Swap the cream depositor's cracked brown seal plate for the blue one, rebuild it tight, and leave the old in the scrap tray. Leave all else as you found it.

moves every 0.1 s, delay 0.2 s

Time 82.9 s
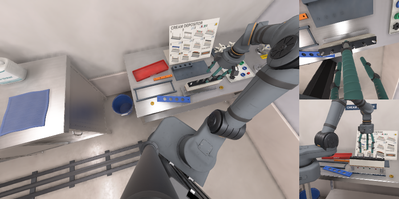C569 R607643348501600501571499570085e590544297

R500506500
R500517500
R500528500
R500537500
R500538500500500500500
R500532500
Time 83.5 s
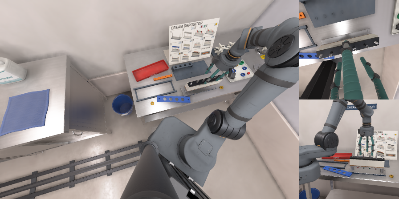C569 R607650348501600501571499570085e591545300

R500523500
R500513500500500500500
R500507500
R500504500
R500502500500500500473
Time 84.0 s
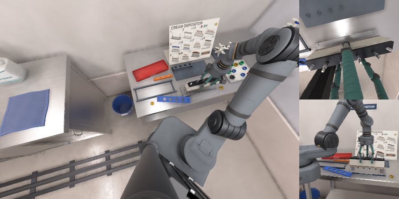C569 R607666348500600500571500570085e593551307

hold
R501500500
hold
hold
hold
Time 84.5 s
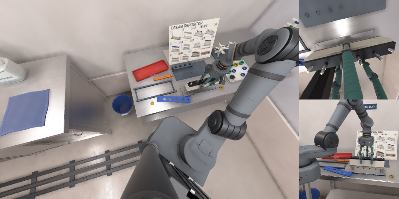C569 R607666348500600500571500570072e594551307

hold
R500488499
R500474499
R500459500
R499448500
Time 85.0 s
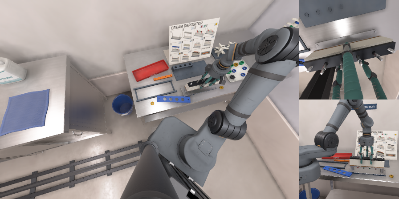C569 R607666347500600500571500570071e593551306

R499450499
R496458499
R483469499
R469476500
R454485498
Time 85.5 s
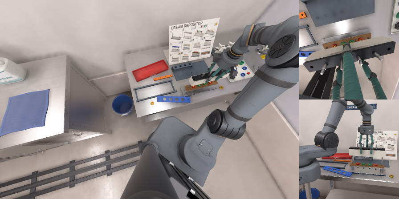C569 R606644347500600499571500570070e590544297

R445492497
R442498497
R443501497
R444504497
R444506496
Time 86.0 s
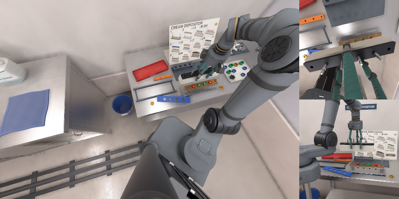C569 R583638347501600500571499570070e577540293

R445509496
R446512497
R447515497
R447517497
R449520497
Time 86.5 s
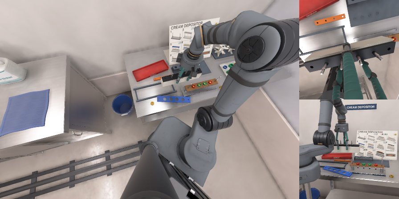C569 R553644345501600500571500570070e563540296

R452524497
R455529497
R459533498
R467539498
R476542498
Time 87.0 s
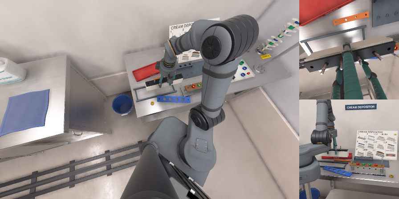C569 R526659344501600499571500570070e545545306

R488537499
R496526500
R501514500
R502505500
R501499500
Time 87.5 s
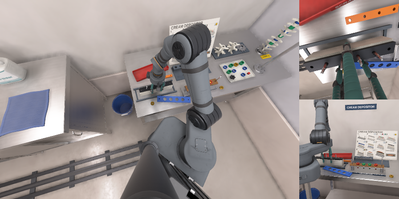C569 R515680344500600499571500570070e531556317

hold
hold
R501502500500500500513
hold
hold
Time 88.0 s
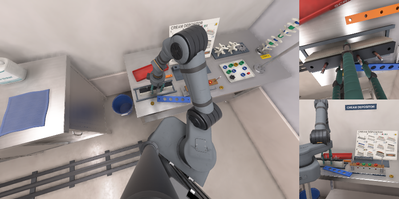C569 R515682344500600500571500570071e531558318

hold
hold
hold
R500493500
R500481500
